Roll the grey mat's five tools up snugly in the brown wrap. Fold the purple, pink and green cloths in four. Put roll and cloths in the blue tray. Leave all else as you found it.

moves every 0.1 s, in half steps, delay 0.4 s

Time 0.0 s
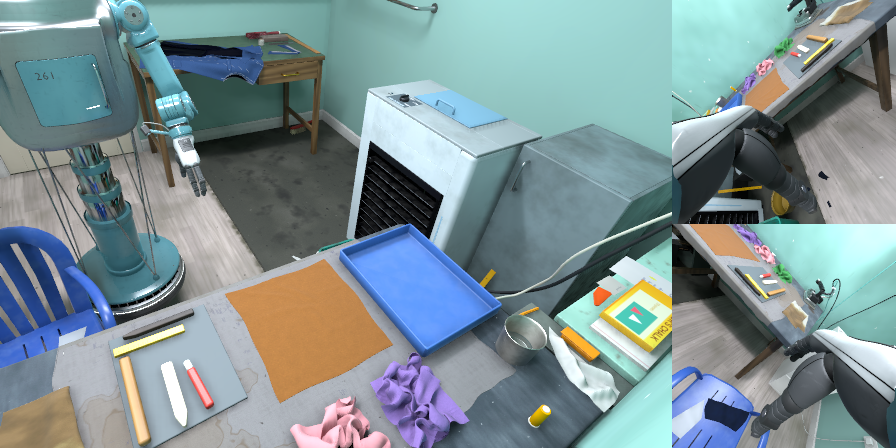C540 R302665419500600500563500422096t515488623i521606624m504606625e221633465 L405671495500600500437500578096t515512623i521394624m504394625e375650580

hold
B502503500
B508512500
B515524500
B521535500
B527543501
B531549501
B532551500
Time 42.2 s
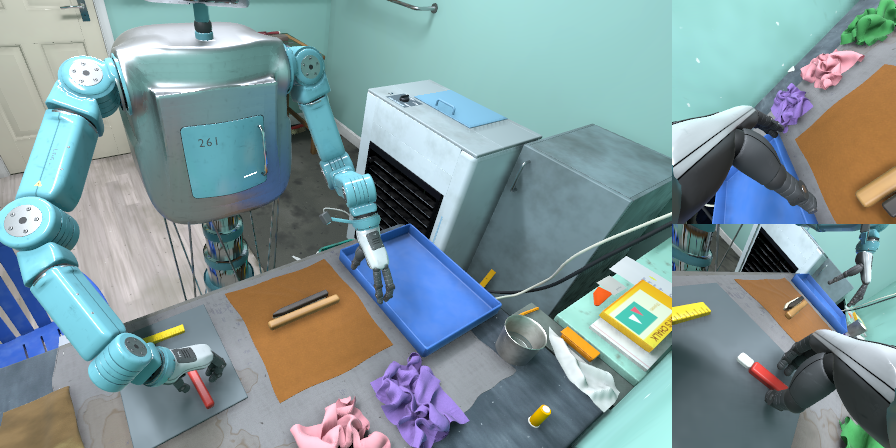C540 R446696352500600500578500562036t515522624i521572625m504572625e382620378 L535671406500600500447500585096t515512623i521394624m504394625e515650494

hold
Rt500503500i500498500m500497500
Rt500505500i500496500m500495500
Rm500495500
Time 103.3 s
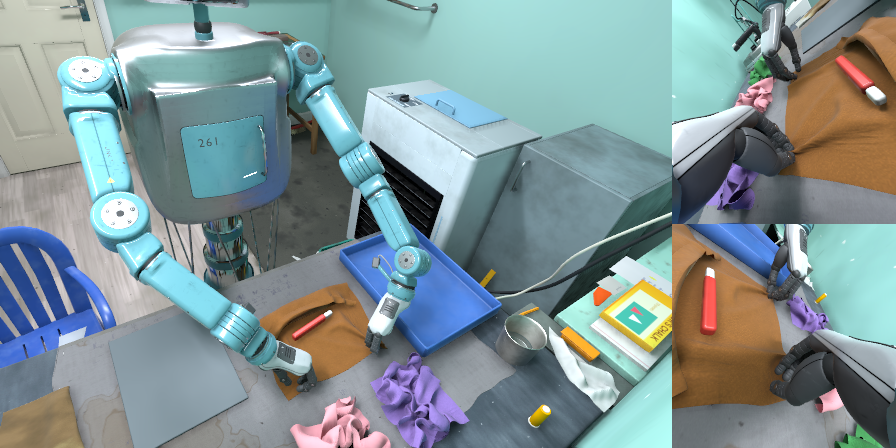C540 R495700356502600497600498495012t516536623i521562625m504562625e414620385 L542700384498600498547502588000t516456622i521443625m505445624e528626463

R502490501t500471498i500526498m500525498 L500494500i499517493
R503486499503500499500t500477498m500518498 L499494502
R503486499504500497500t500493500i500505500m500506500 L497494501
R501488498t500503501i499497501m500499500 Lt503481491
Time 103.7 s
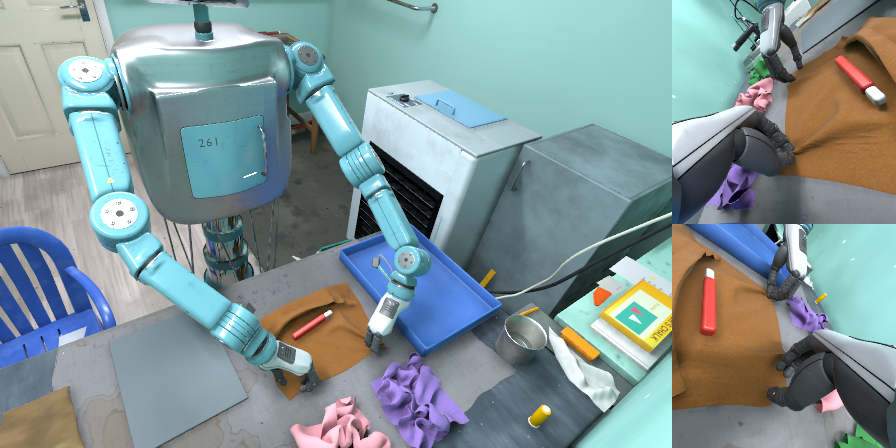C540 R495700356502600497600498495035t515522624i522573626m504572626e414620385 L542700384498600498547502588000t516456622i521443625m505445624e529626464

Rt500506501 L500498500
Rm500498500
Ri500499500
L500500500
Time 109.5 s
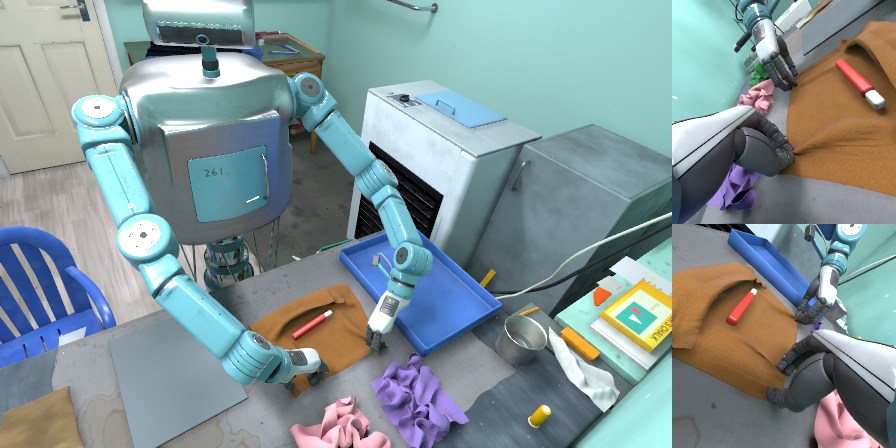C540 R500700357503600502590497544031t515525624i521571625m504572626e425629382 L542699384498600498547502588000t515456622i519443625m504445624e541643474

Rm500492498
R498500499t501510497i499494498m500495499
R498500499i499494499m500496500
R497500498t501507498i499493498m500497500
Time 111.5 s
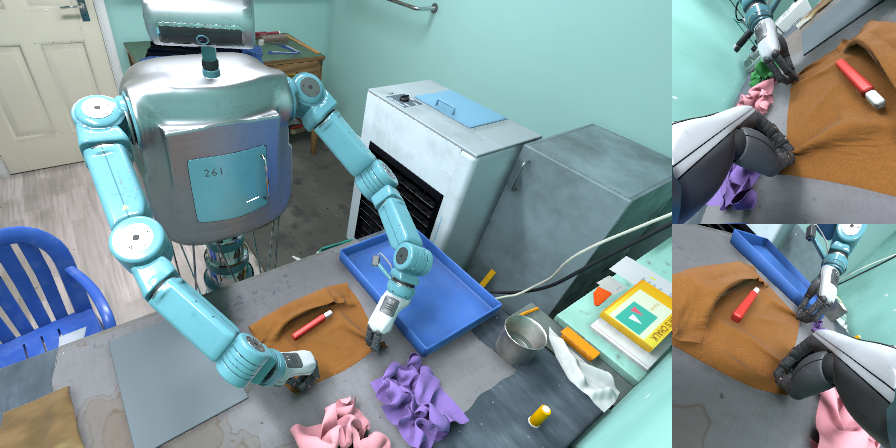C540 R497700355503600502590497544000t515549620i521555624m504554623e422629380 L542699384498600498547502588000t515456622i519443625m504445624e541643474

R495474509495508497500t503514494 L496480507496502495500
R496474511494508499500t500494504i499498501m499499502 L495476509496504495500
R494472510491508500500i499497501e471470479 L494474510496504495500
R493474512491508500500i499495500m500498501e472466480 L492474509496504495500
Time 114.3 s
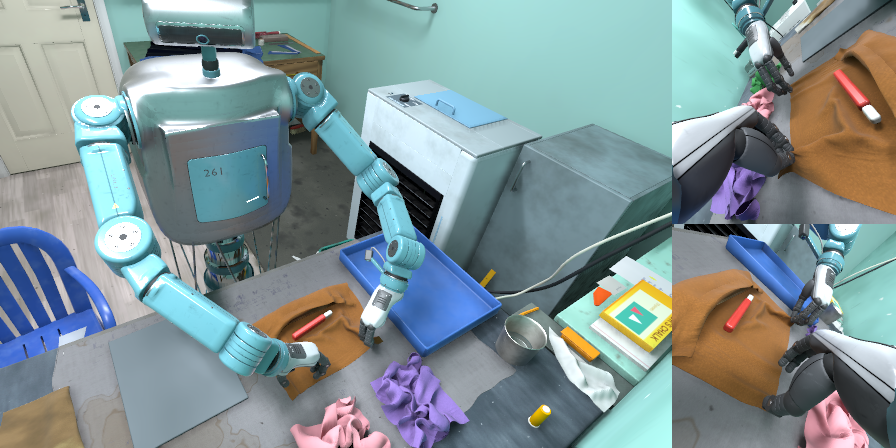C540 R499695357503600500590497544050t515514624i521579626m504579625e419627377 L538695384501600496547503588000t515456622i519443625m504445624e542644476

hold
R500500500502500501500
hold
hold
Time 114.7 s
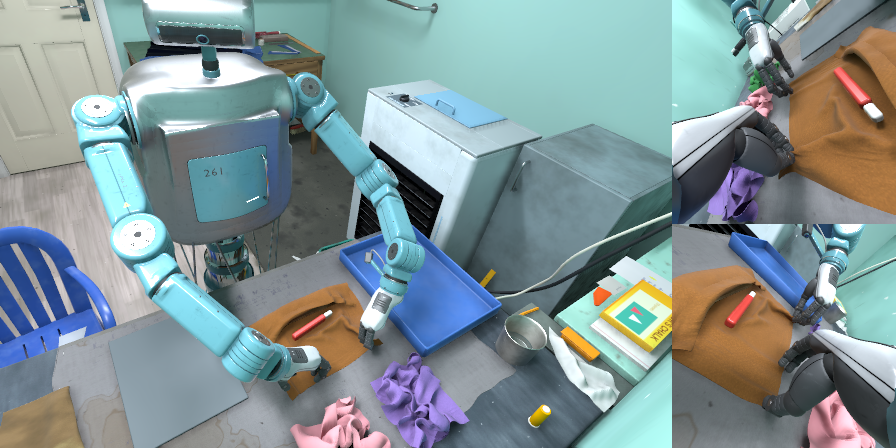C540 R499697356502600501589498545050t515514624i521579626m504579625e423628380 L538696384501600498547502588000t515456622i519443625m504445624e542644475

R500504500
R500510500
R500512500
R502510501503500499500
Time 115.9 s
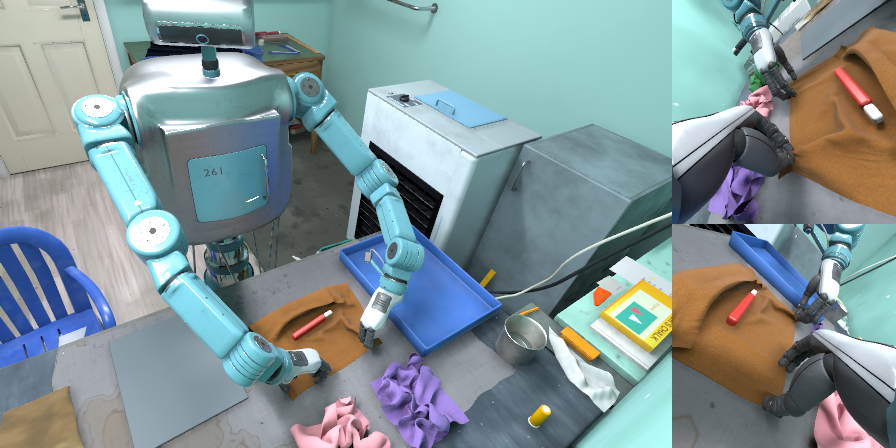C540 R500700357502600503589497545051t514513624i521579626m504579625e428628384 L538696384501600498547502588000t515456622i519443625m504445624e542644475

Rt501509499i500494499m500497499
R499506502t501518498i500488498m500494499
Rt502525495i499485497m500492498
Rt501518497i500490498
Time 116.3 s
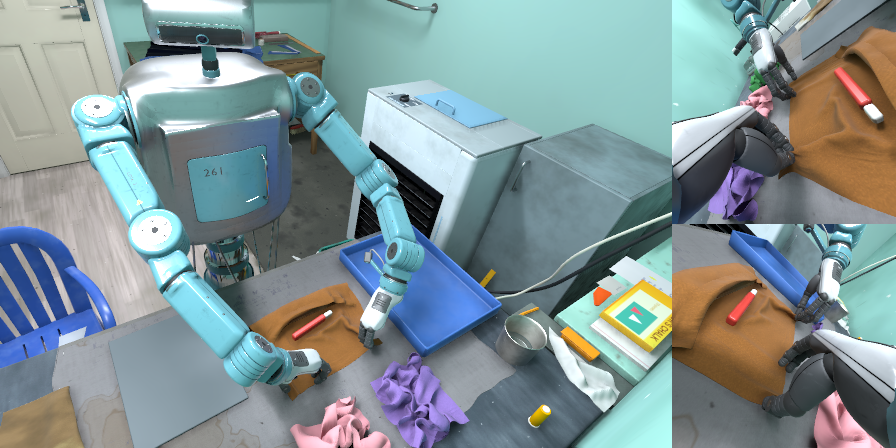C540 R500700356502600502589497545051t515513624i521579626m504579625e429628385 L538696384501600498547502588000t515456622i519443625m504445624e542644475

Rt500506499i500497500m500495500
Rt499497502
Rt499494502i500502501
Ri500501501
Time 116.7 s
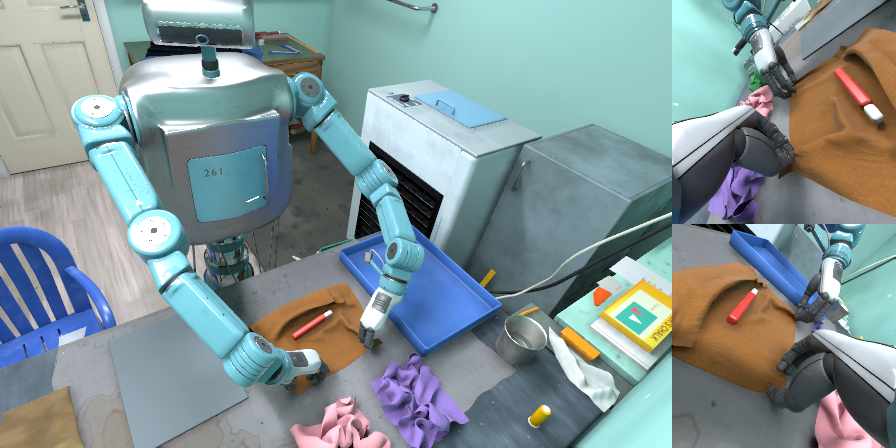C540 R500700357502600502589497545022t516532621i521565623m504572624e429628385 L538696384501600498547502588000t515456622i519443625m504445624e542644475

Rt500494501i500503501m500501500
Rt500490502i500507501m500504501
Rt500488502i500509501m500506501
Rt499488502
Rt499488501m500504500
Rt499489501i500502500m500501500
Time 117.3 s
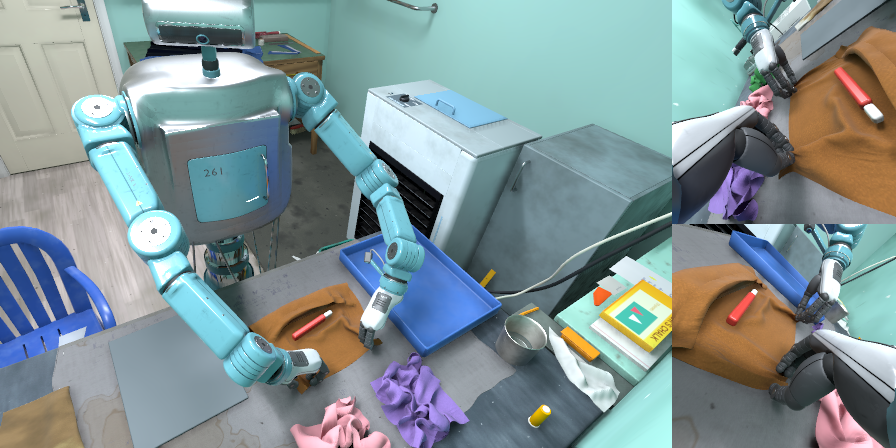C540 R500700357502600503589497545021t516531622i521566624m504569624e429628385 L538696384501600498547502588000t515456622i519443625m504445624e542644475

Rt499490501
Rt500497501i500499500m500498500
Rt500505500i500497500m500499500
Rt501513498i500492499m500497499
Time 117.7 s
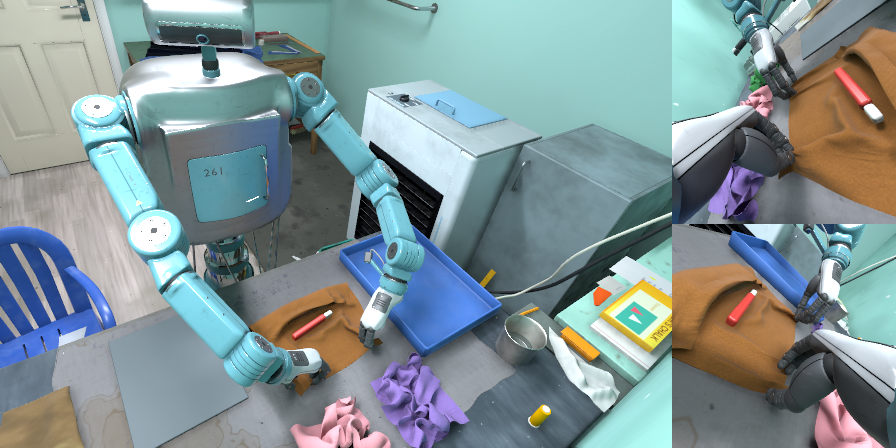C540 R500700357502600503589497545037t515523624i521574625m504575625e429628385 L538696384501600498547502588000t515456622i519443625m504445624e542644475

Rt501519496i500489498m500495499
Rt501514497i500493498
Rt500509498i500495499m500496500
Rt500500501i500499500
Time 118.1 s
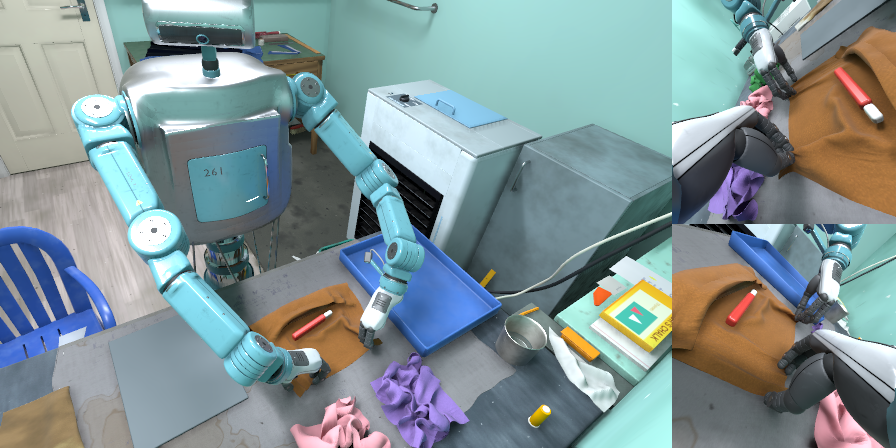C540 R500700357502600503589497545040t515519624i521574625m504574625e429628385 L538696384501600498547502588000t515456622i519443625m504445624e542644475

Rt499498502i500500501
Rt499497501i500501501
Rt500499501i500500501m500498501
Rt500498501
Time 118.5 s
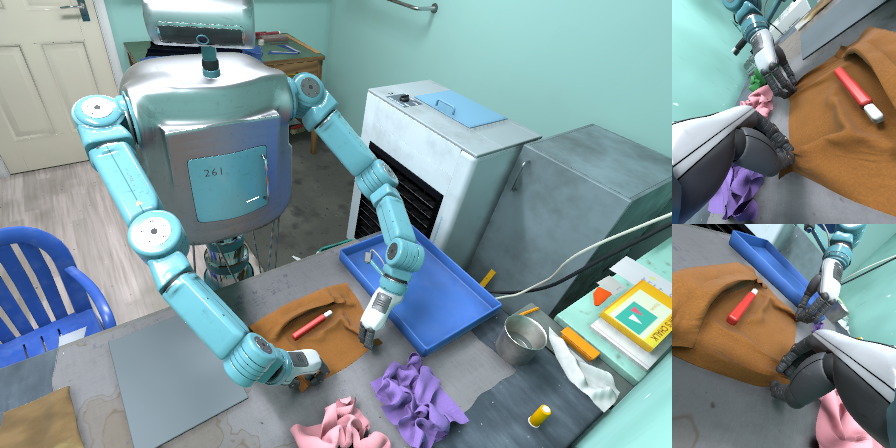C540 R500700357502600503589497545016t516536621i521564623m504570624e429628385 L538696384501600498547502588000t515456622i519443625m504445624e542644475

Rt499497501
Rm500498500
Rt499497501
Ri500501500m500499500
Rt500497501
Rt500498501i500500501m500499500
Rt500502500i500497500m500498500
Rt500507498i500493498m500496499
Rt500508498i500493498m500496499
Rt500507498i500495498m500496499
Rt501512496i499492498m500494499
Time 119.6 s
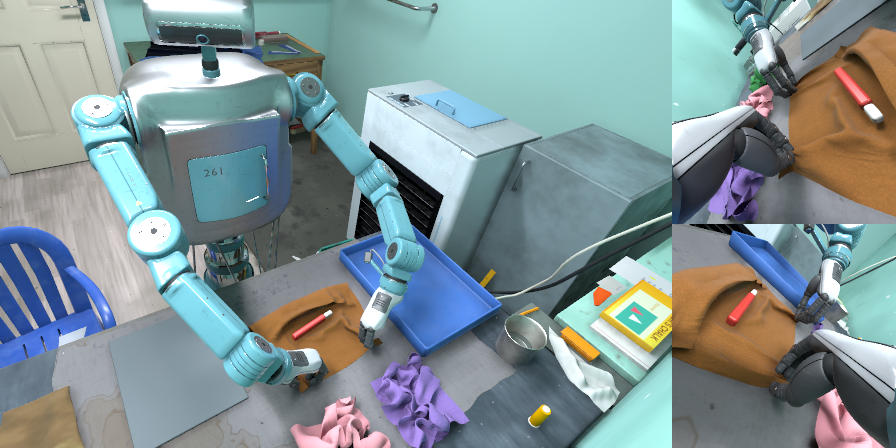C540 R500700357503600503589497545016t516534623i521564625m504567625e429628385 L538696384501600498547502588000t515456622i519443625m504445624e542644475

Rt502515494i499490496m500493498
Rt502514494i499489496m500494498
Rt502515494i500488496m500495499
hold
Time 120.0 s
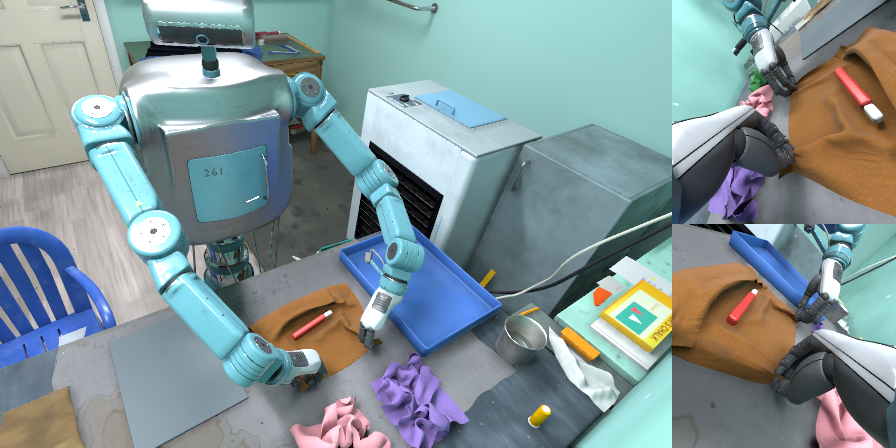C540 R500700357502600503589497545004t516541622i521557623m504563624e429628385 L538696384501600498547502588000t515456622i519443625m504445624e542644475

Rt502516493i500487495m500495499
Rt502516493i499486495
Rt502517493m501495498
Rm501495498
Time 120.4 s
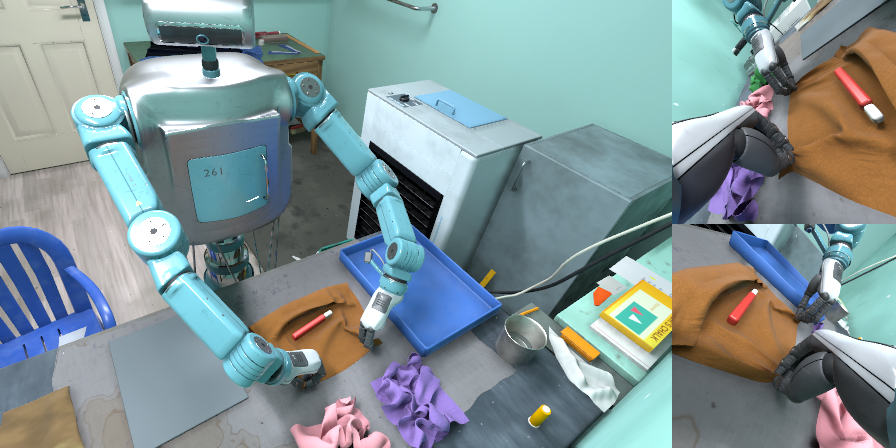C540 R500700357502600503589497545000t516543621i521557624m504558623e429628385 L538696384501600498547502588000t515456622i519443625m504445624e542644475

Rt502518492i499485494m500494498
Rm500494498
hold
hold
R500494496497504501500t502519492 L502496501
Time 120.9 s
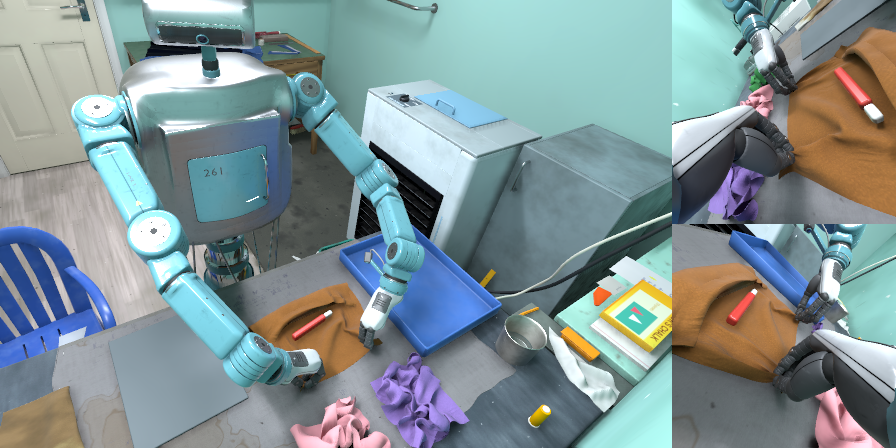C540 R500700357502600503589497545000t516544622i521557624m504557624e429628385 L538696384501600498547502588000t515456622i519443625m504445624e542644475

R497484501497510498500 L504492500497500501500
R494476503496512495500i497484494m500495498 L504488500
R492474509494512494500 L502486501497502498500
R494472510493510496500t502519491i498483493m500494498e448480466 L500484504497502498500
R493472512494510499500 L499482506495502497500
R494472510494508499500m501494498 L495480509496504495500
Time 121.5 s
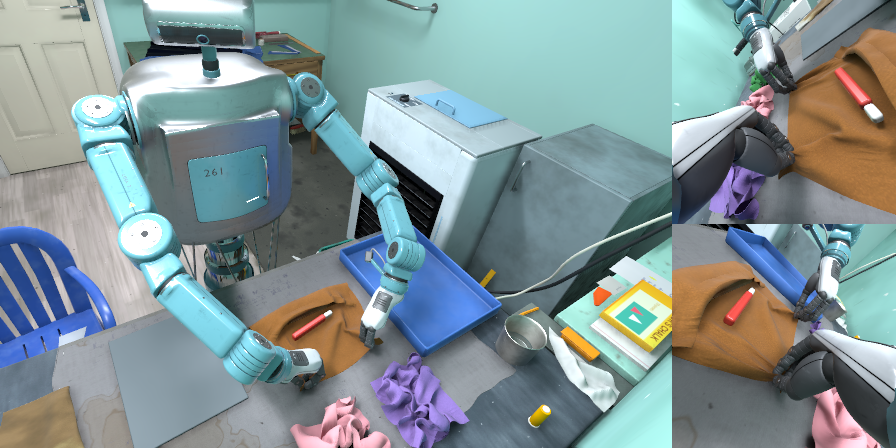C540 R500699356502600501590497543000t516544622i523556625m504555624e423629381 L538695384501600497547502588000t515456622i519443625m504445624e542644476

R493472512494508499500t503520491 L494478510497504494500
R492474514492506498500 L493478512494504494500
R491474516492506498500 L493478512494504494500
R490474517495506497500i498483493 L493478512494504494500
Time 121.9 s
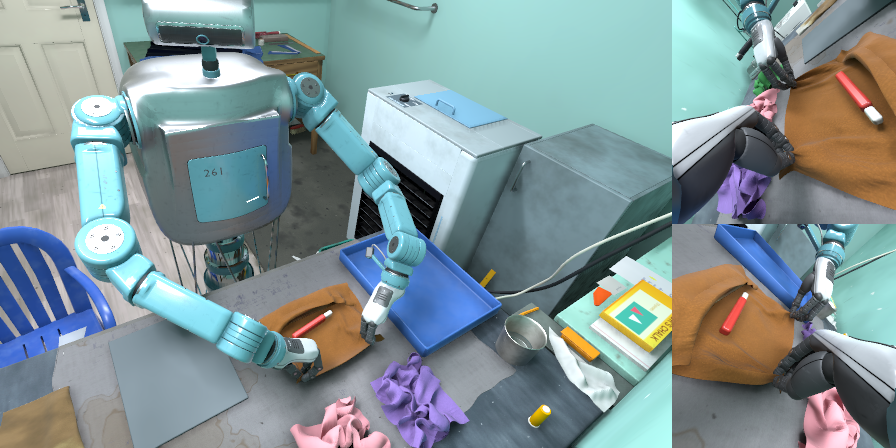C540 R498693358505600496594497535000t515544623i521556625m504554624e411625373 L538692384502600494548504588000t515456622i519443625m504445624e544643478

R489474515496506495500 L492478514496502495500
R489476515494506494500t502521490 L489478515495502497500
R490478517494504494500i499482492m500494497e478472490 L488478516493502496500
R490478517494504494500 L487478518493502496500
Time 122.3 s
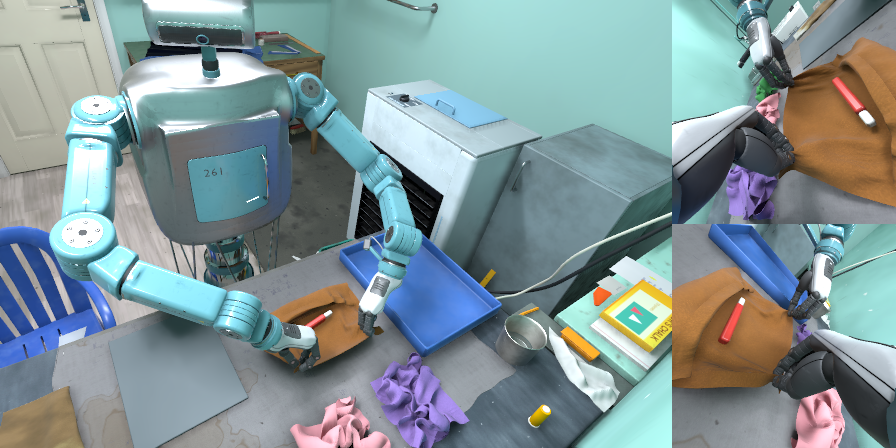C540 R497688361506599490595498530000t516544623i522556625m504554624e405620369 L537687387506599490551505586000t515456622i519443625m504445624e546643482

R489480515495504497500 L489480519493502496500
R491488511497502498500 L493488512
hold
hold
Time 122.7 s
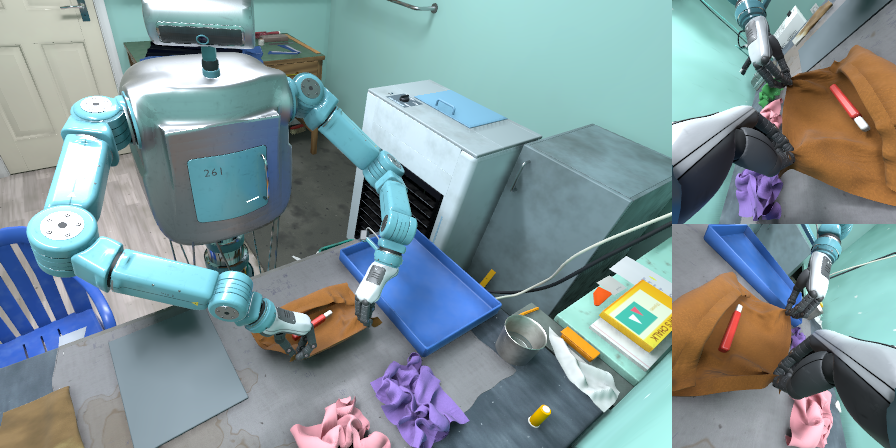C540 R495682364509598485596495527000t515544623i520556625m504554624e400615367 L535682390510598485552507585000t515456622i519443625m504445624e547642487

hold
R495490504498500499500 L499490506498502499500
R491482508495502497500 L498480512495504497500
R487476511494502494500 L495478518494504494500
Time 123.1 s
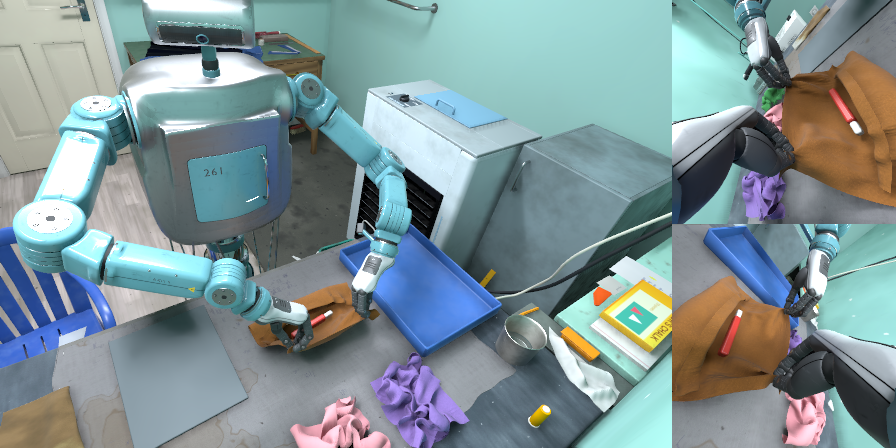C540 R493679366511598482597494525000t515544623i520556625m504554624e397612366 L534679392511598482553509584000t515456622i519443625m504445624e548642490

R486478513494502494500 L494480519494502494500
R486480513493502496500 L494480519494502494500
R485482514493502496500 L494482519493504496500
R484484516493502496500 L493482521494504494500
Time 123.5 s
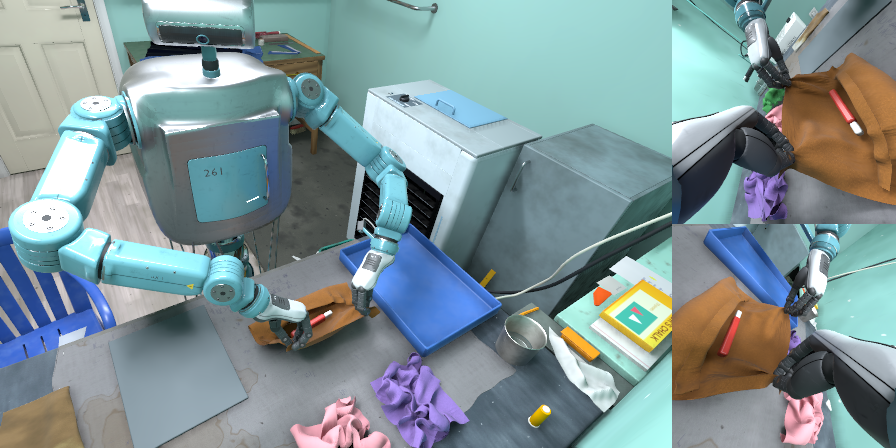C540 R493678366511598481597494525000t515544623i520556625m504554624e395611365 L534678393511598481554510584000t515456622i519443625m504445624e549642492

R485486519494502494500e478498499 L490484522494502494500
R486486522494500494500 L488486521492502493500
R486486522491500495500 L487488523491504495500
R485490523491502495500 L486490524493504496500
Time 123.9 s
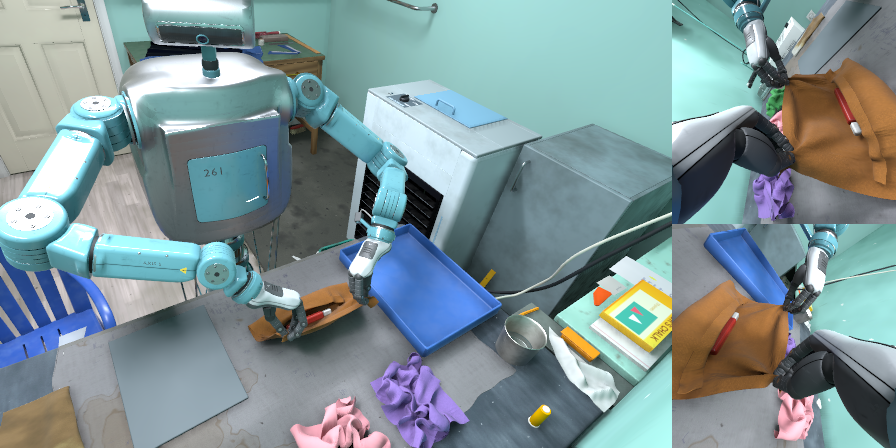C540 R490673369515596475597491524000t515544623i520556625m504554624e390611365 L532673397515596475557512581000t515456622i519443625m504445624e551640497

R484490521493502496500 L487490523494502494500
R490494513 L492494514
R498498503498500499500
hold
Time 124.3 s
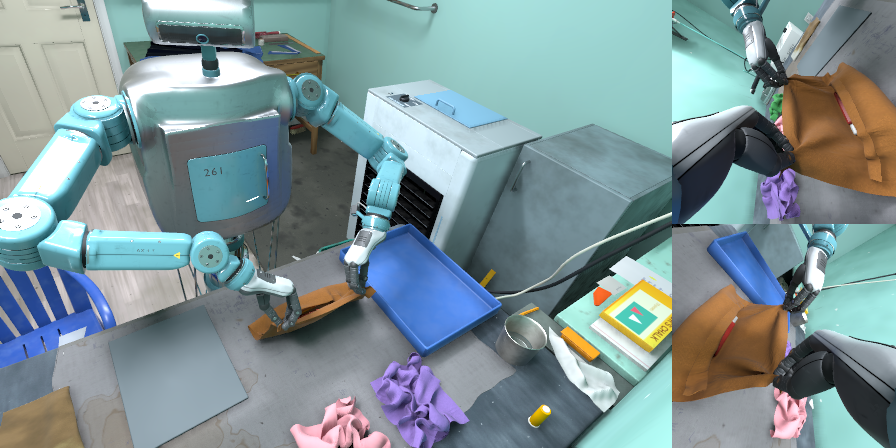C540 R486670374519594470596488524000t515544623i520556625m504554624e386611365 L530670401519593470559514580000t515456622i519443625m504445624e552639503

R500500500
hold
hold
R496496507497500498500 L496496507497500498500
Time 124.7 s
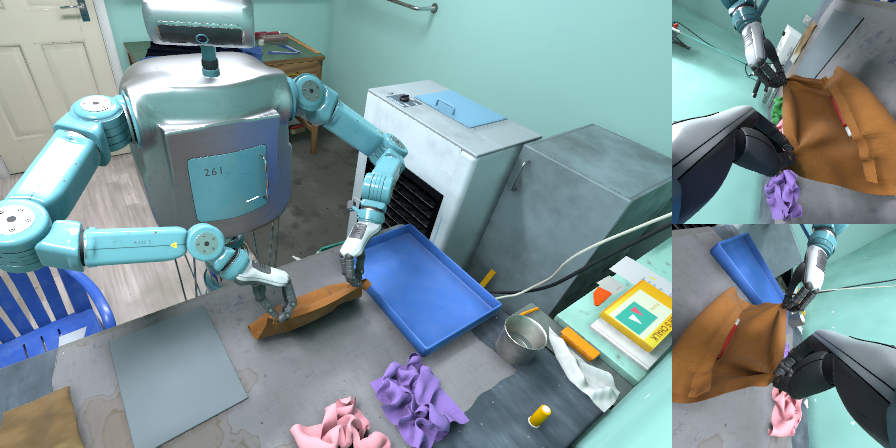C540 R484668376520592467596487523000t515544623i520556626m504553624e384613365 L528668405521592467560514579000t515456622i519443625m504445624e552639506

R490492513495500497500 L490492513495500497500
R487492518493500496500 L487492518493500496500
R487492518494500494500 L489492519493500496500
R489492519496500495500 L489494519495500497500
R489492519495500497500 L487494518495500497500
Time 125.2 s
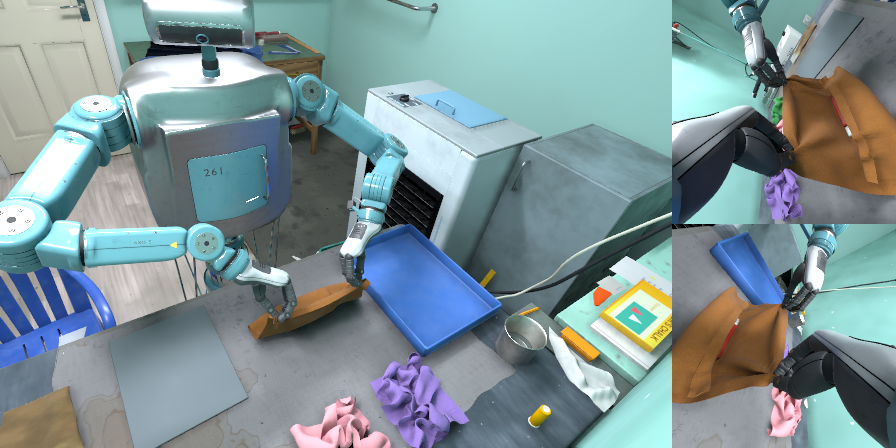C540 R484668377521592466596487523000t515544623i520556626m504553624e383613365 L528668405521592466560515578000t515456622i519443625m504446623e552639507

R487496518494500499500 L489496519495500497500
R487496518495500497500 L489496519495500497500
R487496518495500497500 L487496518495500497500
R488496516495500497500 L488498516496500495500
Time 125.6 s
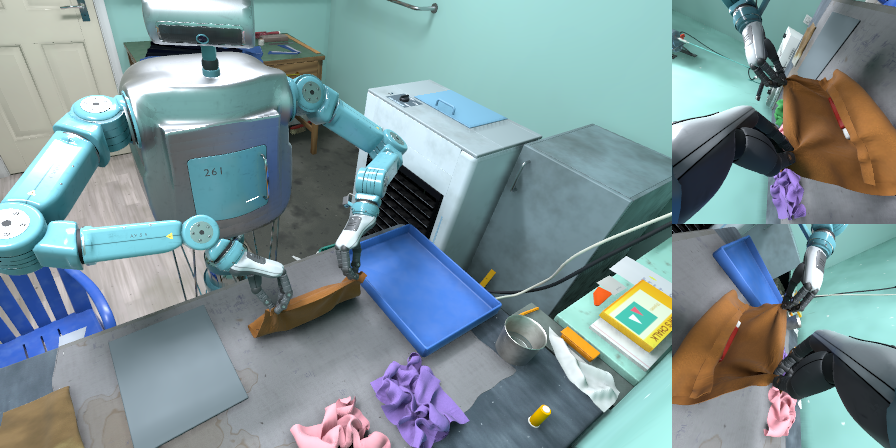C540 R482666380524589462596484524000t515544623i520556626m504553624e381615366 L526667409524590462561517578000t515456622i519443625m504446623e552638512

R493498512 L493498512
hold
hold
hold
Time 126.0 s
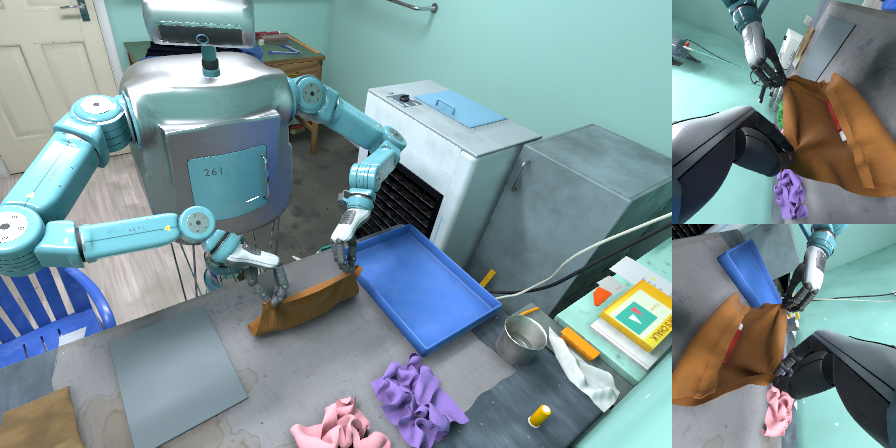C540 R479665384526587459596484525000t515544623i520556626m504553624e379617366 L523666412526587459561519577000t515456622i519443625m504446624e552637516

hold
R493502512500498500500 L491502511502502501500
R485504523501496503500 L486504522502504501500
R481508530e497498498 L482506529503504499500
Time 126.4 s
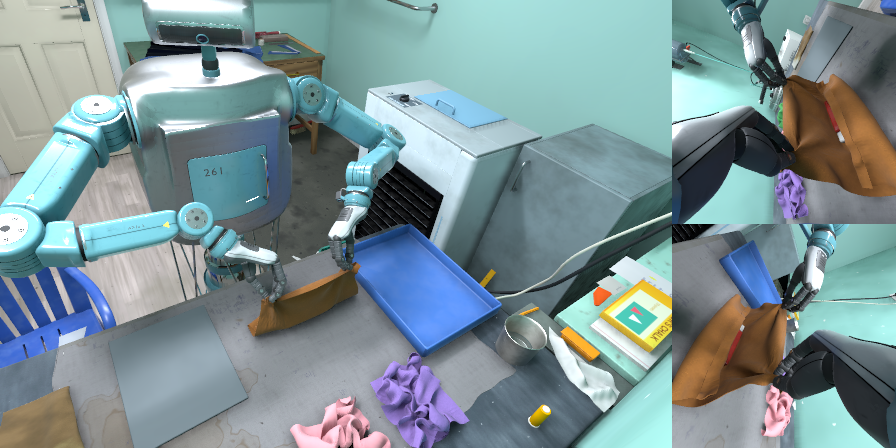C540 R479665386526587458595483525000t515544623i520556626m504553624e379618367 L523665414527587458561518577000t515456622i519443625m504446624e552637518

R482510529503498504500e498500499 L482508529504504500500
R482512529504498505500 L484510528506502501500
R483512527504498505500 L483510527505502503500
R483514527504498505500 L483514527505502503500
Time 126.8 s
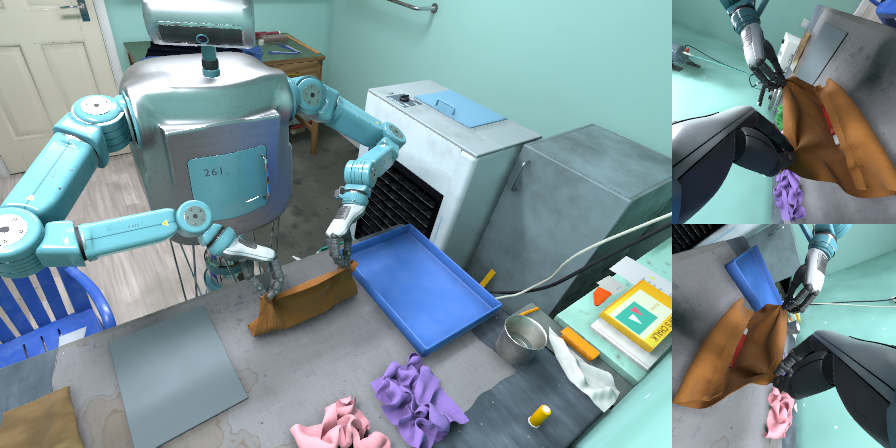C540 R477666389526587458595484526000t515544623i520556626m504553624e378618367 L521666417526587458562518576000t515456622i519443625m504446623e552636519

R483516527507500504500 L483516527507500504500
R484518525507500504500 L485518526507500504500
R485520523507500504500 L486520524507500504500
R486522522509500505500 L485522523509500505500
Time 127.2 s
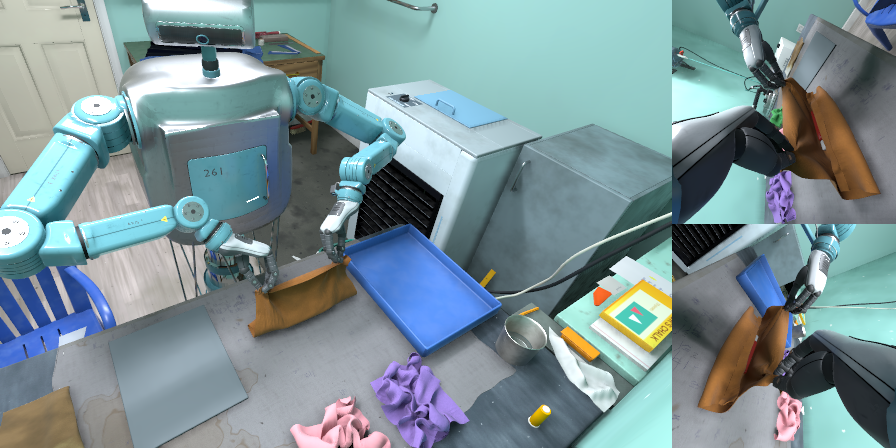C540 R473668395524589461595486527000t515544623i520556626m504553624e378619367 L517668423524589461564516575000t515456622i519443625m504446623e552634523

R486524522509500505500 L486524522509500508500
R486524520508500507500 L486524520508500507500
R488524521508500507500 L488526521509500505500
R489528519510500506500 L489526519509500505500
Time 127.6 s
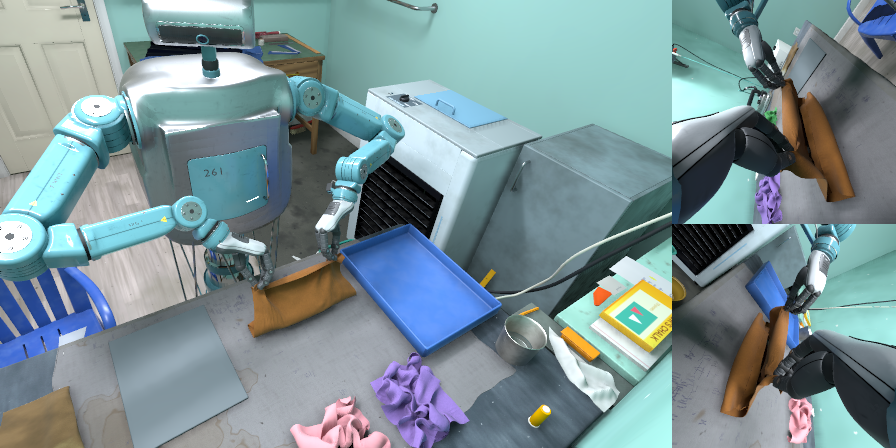C540 R469672400522591465596487527000t515544623i520556626m504553624e377622368 L514672428522591465563514576000t515456622i519443625m504446623e551633526

R488530516510500506500 L490528517510500506500
R490530513509500505500 L490530513510500506500
R493532512509500505500 L491532511509500505500
R494532510509500505500 L494534510507500504500
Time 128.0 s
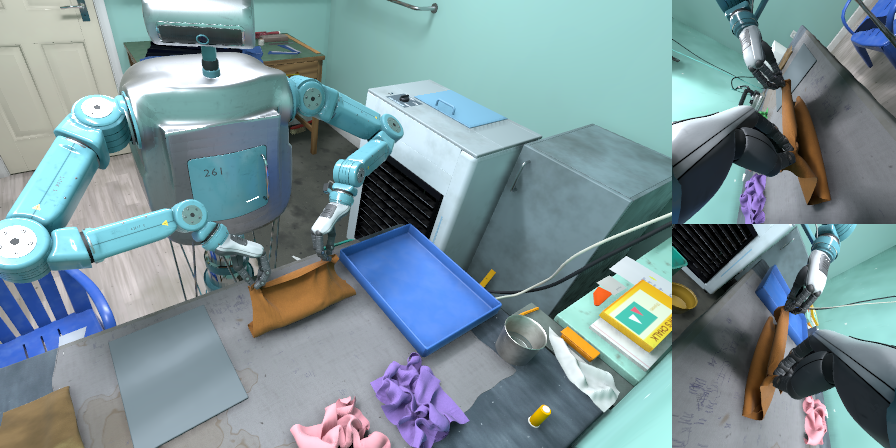C540 R467677404518594470596490526000t515544623i520556626m504553624e377625369 L511677432518594470563512577000t515456622i519443625m504446623e551633528

R494534510509500505500e503508504 L495534509507500504500
R494534506507500504500 L496534507506500506500
R496534503504500505500 L497534505506500506500
R500536500504500505500 L499534502507500504500
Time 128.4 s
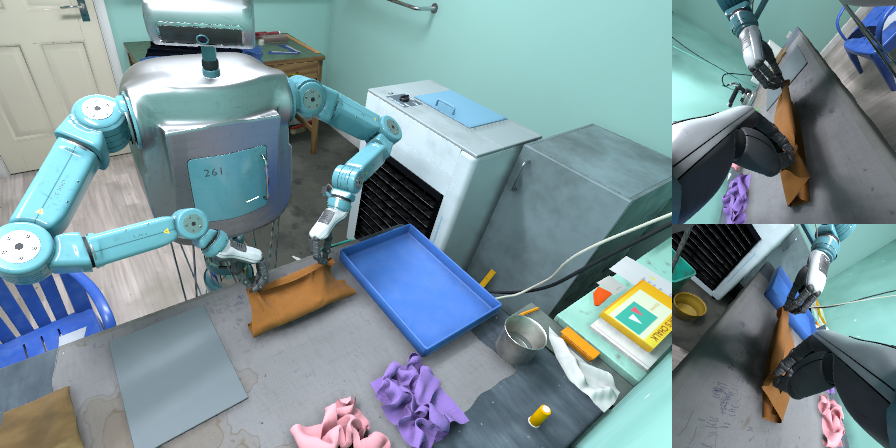C540 R465684408514596478596492525000t515544623i520556626m504553624e376628370 L509684436514596478562509578000t515456622i519443625m504446623e550635529

R503536499505500503500 L501534498505500503500
R503534495505500503500 L504534493503500502500
R504530493503500502500 L505532491503500502500
R503520495 L503520495
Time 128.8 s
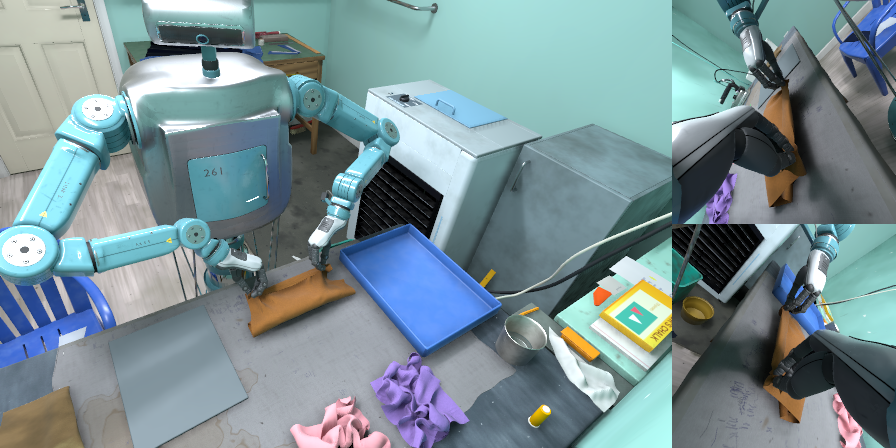C540 R464692409511598482597494525000t515544623i520556626m504553624e376630371 L508692437511598482562508578000t515456622i519443625m504446623e548637529

hold
hold
hold
hold
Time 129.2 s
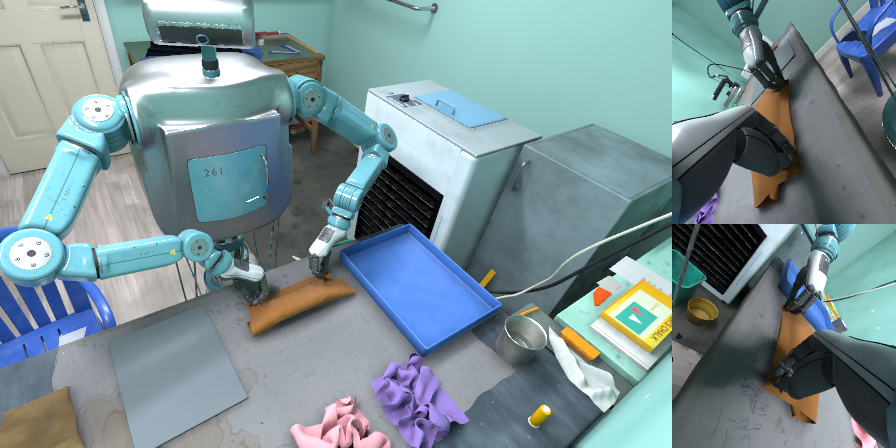C540 R464698409509598485597495525000t515544623i520556625m504553624e377633372 L508698436509598485562506578000t515456622i519443625m504446623e547640527

Rt503520491i500483493 Li501516493m500505498
Rt502510495i500491496m501501499 Lt502491495i501509496m500499499
Rt500492500i500504499m500510501 Lt500508500i501496499m500491501
Rt500481502i498513500m500515502 Lt499519502i500488501m500486502
Rt500479502i499514500m500514501 Lt499520503i500486501m500487502
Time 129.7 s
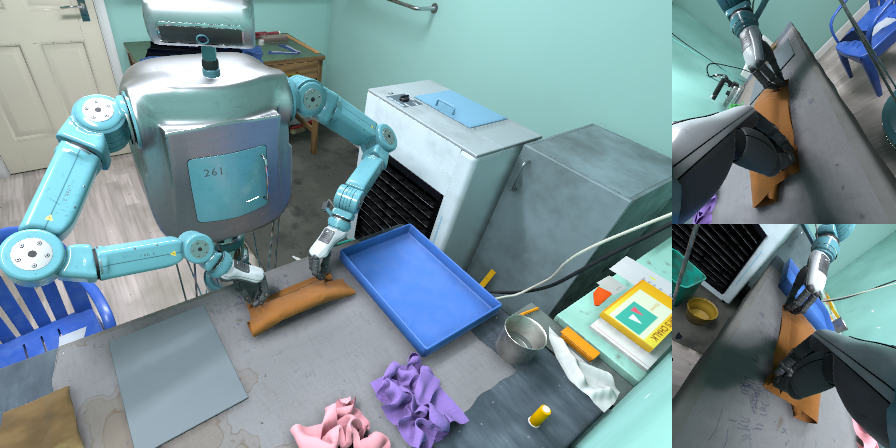C540 R464699409509598485597495525000t515544623i520556626m504553624e377633372 L508699436509598485562506578000t515456622i519443625m504446623e547641527

Rm500507501 Lt499514502i500491501
Rt500494500i500503500m500502500 Lt500505500m500498500
Rt500499500
hold
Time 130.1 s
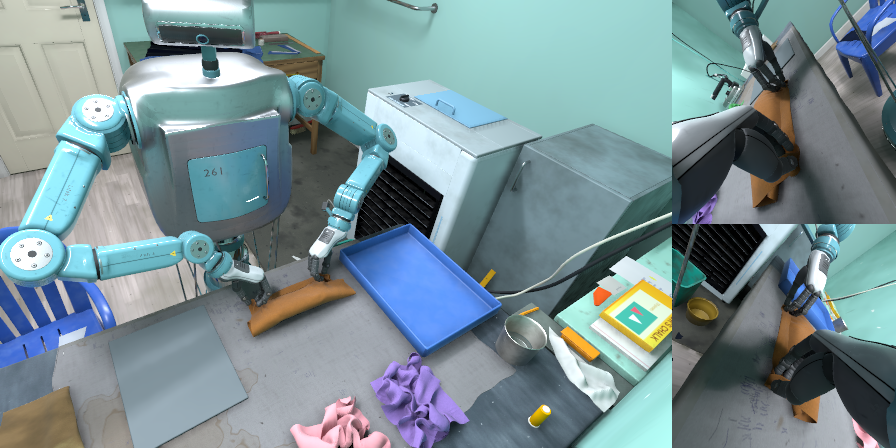C540 R464699408509598485597495525016t515533624i521563625m504565625e377633372 L508699436509598485562506578017t515467623i521436625m504435625e547641527

hold
hold
R500498500 L500498500t500501501i500499500m500499500
R498484499503502502500 L502484501503498502500t500507501i500493500m500493500
